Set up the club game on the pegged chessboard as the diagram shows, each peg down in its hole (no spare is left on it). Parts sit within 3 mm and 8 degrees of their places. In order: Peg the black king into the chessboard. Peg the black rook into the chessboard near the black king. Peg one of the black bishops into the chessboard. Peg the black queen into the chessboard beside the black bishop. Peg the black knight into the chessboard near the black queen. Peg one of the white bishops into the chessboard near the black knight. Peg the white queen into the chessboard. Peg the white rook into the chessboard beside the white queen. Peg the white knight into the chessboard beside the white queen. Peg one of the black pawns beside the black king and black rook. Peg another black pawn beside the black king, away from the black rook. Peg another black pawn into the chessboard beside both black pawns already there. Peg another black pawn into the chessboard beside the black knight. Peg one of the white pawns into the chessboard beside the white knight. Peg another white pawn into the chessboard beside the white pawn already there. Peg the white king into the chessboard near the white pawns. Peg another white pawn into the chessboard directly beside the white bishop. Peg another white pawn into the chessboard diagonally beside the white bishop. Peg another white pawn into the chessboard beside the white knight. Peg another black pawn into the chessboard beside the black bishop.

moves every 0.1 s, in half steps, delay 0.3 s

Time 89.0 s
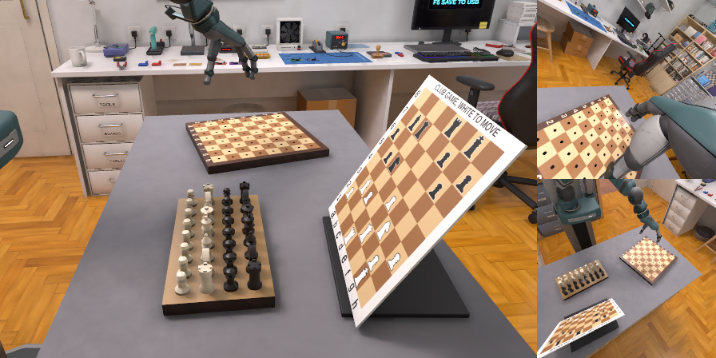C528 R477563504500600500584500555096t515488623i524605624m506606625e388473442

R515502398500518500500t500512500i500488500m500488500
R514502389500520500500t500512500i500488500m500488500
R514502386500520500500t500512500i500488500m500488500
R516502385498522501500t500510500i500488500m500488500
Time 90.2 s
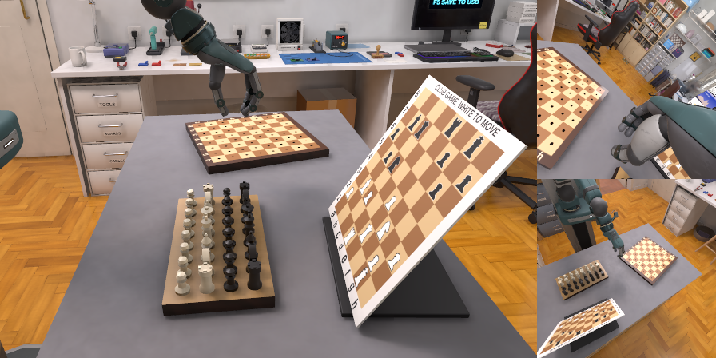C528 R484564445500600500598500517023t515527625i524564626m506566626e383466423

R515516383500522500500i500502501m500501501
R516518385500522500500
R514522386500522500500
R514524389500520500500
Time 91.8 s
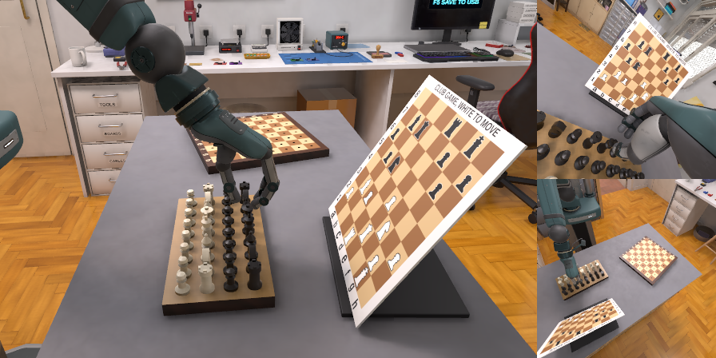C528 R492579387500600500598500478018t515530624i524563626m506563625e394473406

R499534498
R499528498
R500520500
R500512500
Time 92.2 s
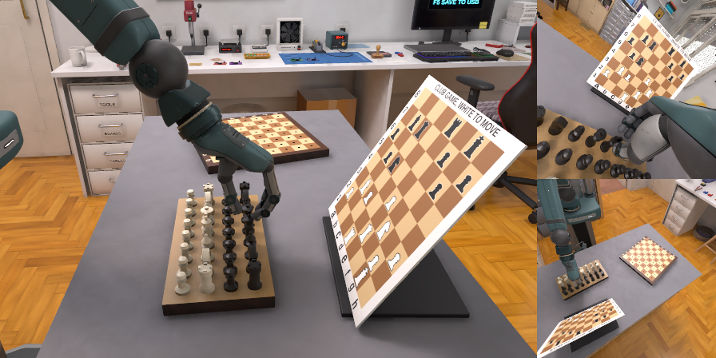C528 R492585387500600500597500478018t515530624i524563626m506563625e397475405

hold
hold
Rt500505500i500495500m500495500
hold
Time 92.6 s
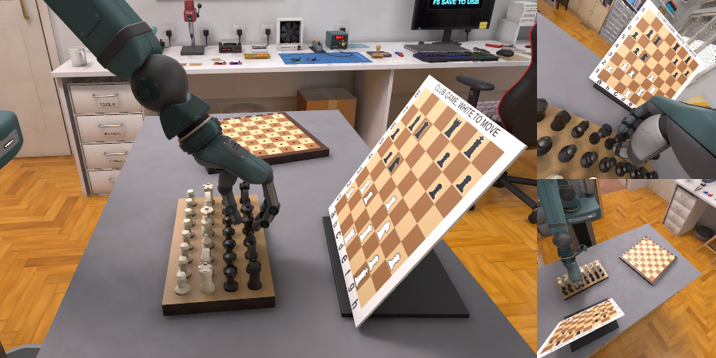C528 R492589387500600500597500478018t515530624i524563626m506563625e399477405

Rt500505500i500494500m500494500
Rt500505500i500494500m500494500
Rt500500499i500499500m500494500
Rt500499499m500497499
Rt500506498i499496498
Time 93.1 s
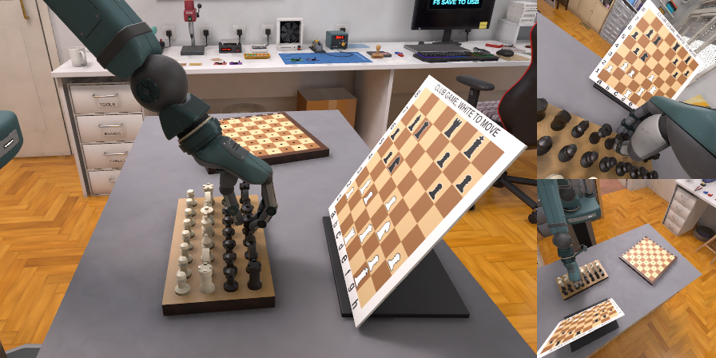C528 R492589387500600500597500478009t515534625i524558626m506558626e399477405

Rm500500499
hold
Rm500499499
Rt501505499
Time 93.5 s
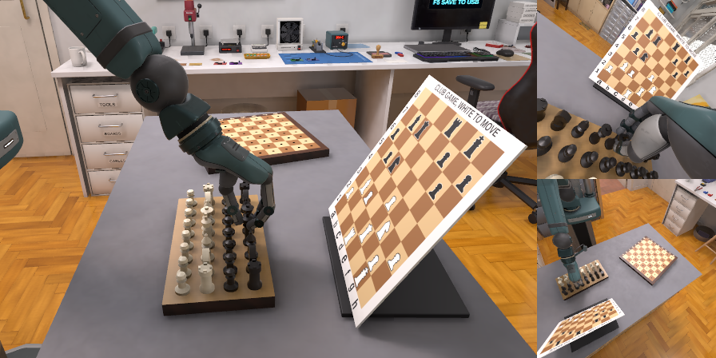C528 R492589387500600500597500478007t515533624i524557626m506554626e399477405

Rm500498499
hold
R500498500
R500488500
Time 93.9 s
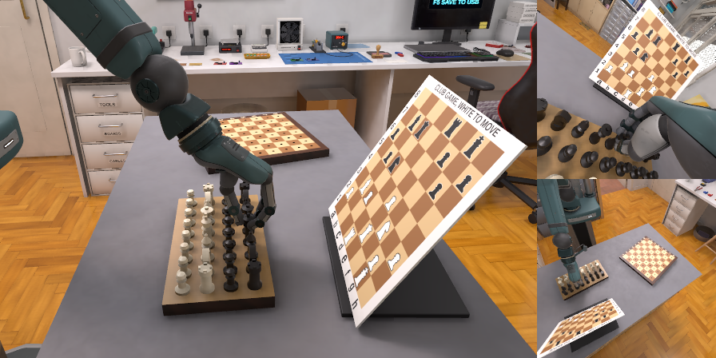C528 R492589387500600500597500478006t515535624i524557626m506555625e399477405

R500478500
R500464500
R500452500
R500432500
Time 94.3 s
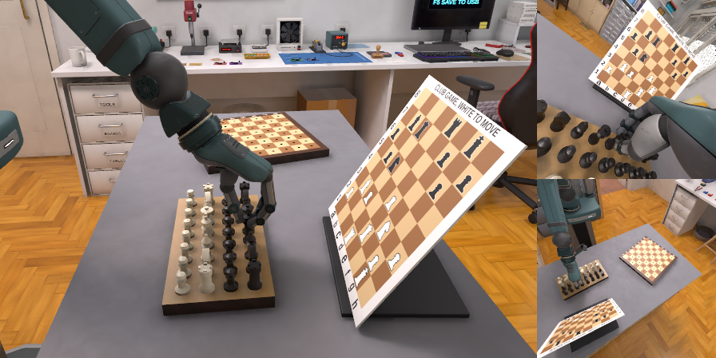C528 R492587387500600500597500478006t515535624i524557626m506555625e399476405

R503418508
R513434542500492500500
R523462580500484500500
R531486601500480500500
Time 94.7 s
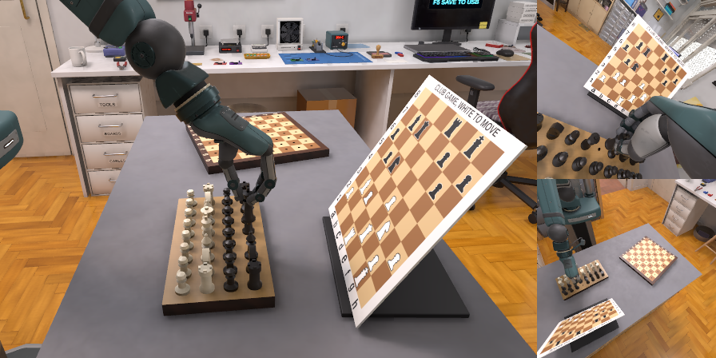C528 R492575387500600500597500478006t515535624i524557626m506555625e394472406

R532492605500480500500
R530498607501480502500
R530498607500480500500
R530500607500480500500
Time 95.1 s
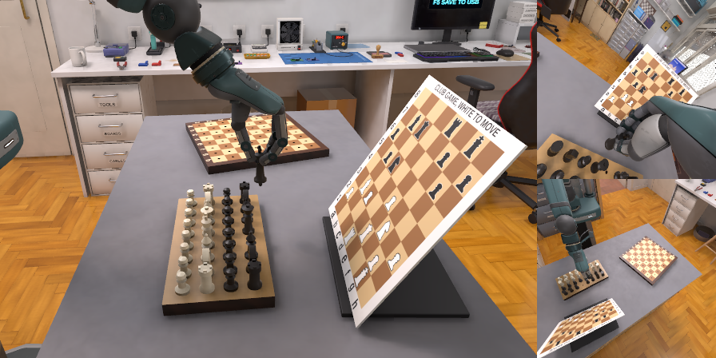C528 R496568401500600500599500487006t515535624i524557626m506555625e392471411

R530500607502482499500
R530500607502482499500
R531500608500482500500
R530500607500482500500
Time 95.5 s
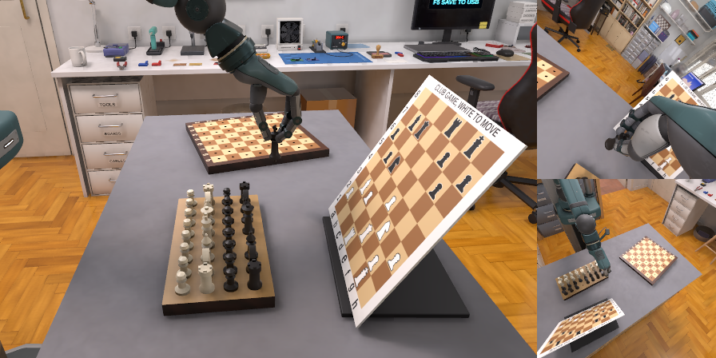C528 R504567425500600500600500504006t515535624i524557626m506555625e396473417

R528500608502484499500
R528500608502484499500
R530500607502484499500
R530502607502484499500
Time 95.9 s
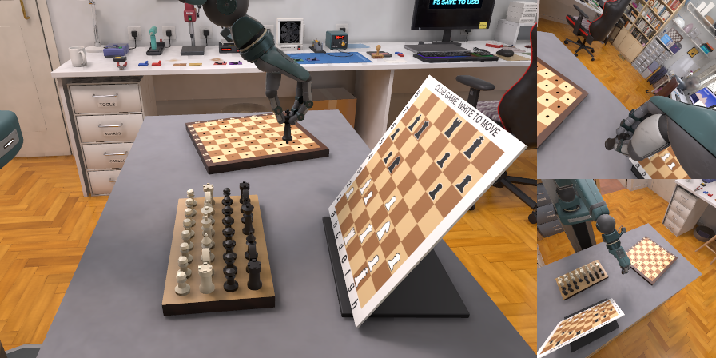C528 R510567447500600500599501517006t515535624i524557626m506555625e402478425

R529504605502486499500
R529512605500486500500
R529520602500486500500
R527536592502488499500
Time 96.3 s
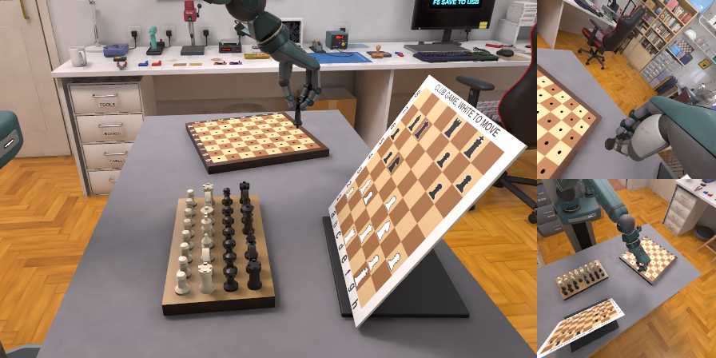C528 R516567467500600500596500527006t515535624i524557626m506555625e409486433

R522548578502490499500
R514556554
R507554527
R501542509t502505499
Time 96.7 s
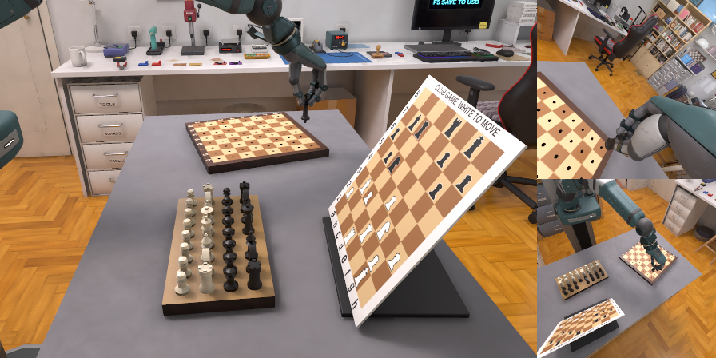C528 R522572487499600500593501536006t515535624i524557626m506555625e417500443

R500530503
R498518501
R500506500
hold
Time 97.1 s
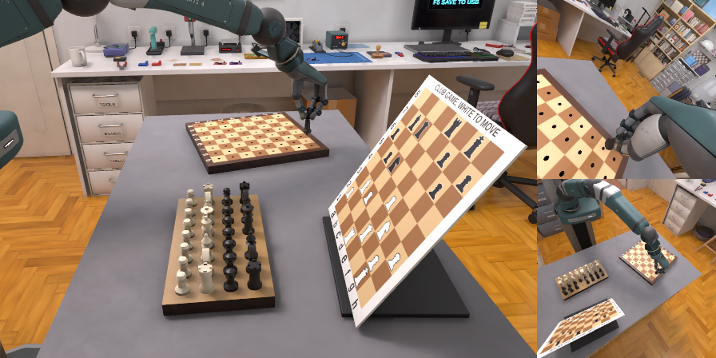C528 R525583495499600500592501538006t515535624i524557626m506555625e420510447

hold
R498502497
R496504495
R498506497
R499508498
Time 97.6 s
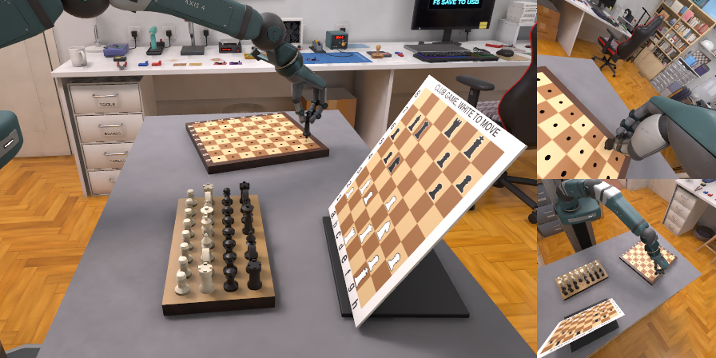C528 R524585495500600500592500538005t516535624i524557626m506555625e421510447

R500510500
R500510500
hold
hold
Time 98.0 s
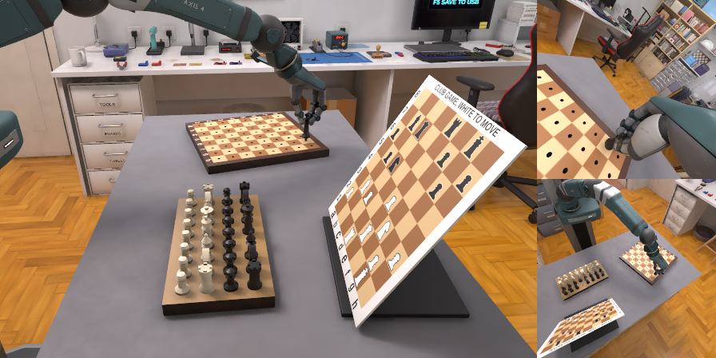C528 R524586495500600500592500538005t516535624i524557626m506555625e420510447

hold
R500508500t501509497i499495499m500497499
R500512500t501512496i499494498m500496498
R500514500
R497512500
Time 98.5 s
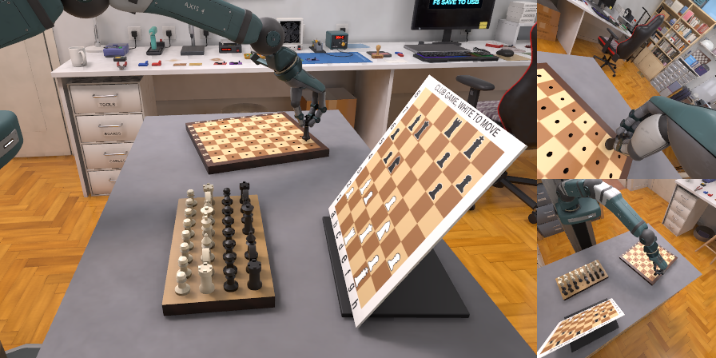C528 R524587495500600500592500538005t516535625i524556625m506555625e421510447

R497510500
hold
R500506500
hold
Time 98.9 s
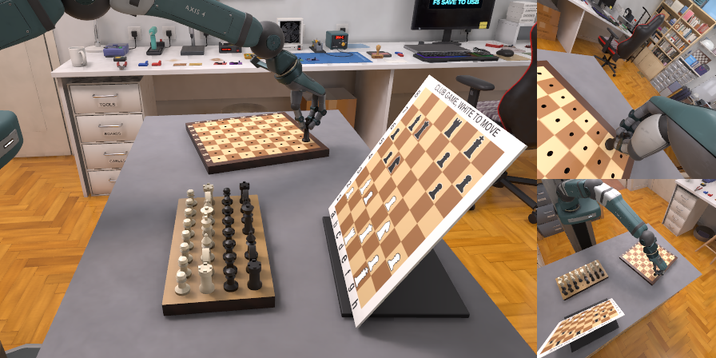C528 R524589495500600500592500538004t516536624i524556625m506555625e421511447

hold
R498504501
R498502501t500508498i499496499m500497499
Rt500503500i500499500m500499500
R500502500t500499500i500501500m500501500
Rt500497500i500503500m500503500
Rt500495500i500505500m500505500
Rt500491499i501510499m500511500
Rt500494500i500510500m500511501
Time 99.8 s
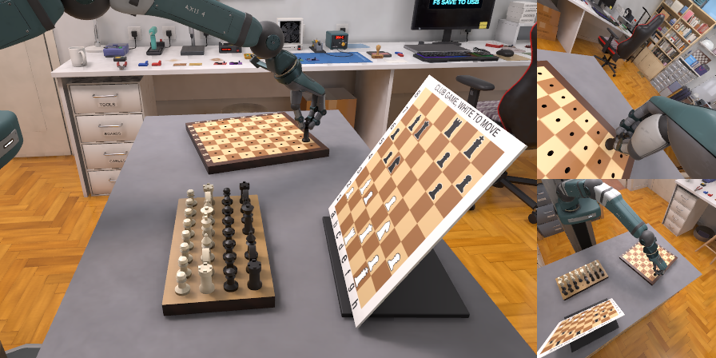C528 R524589495500600500592500538005t516535625i525557626m506555625e421511447

Ri499505500m500506501
Ri499500500m500501500
Rt500501500m500499500
R500498500
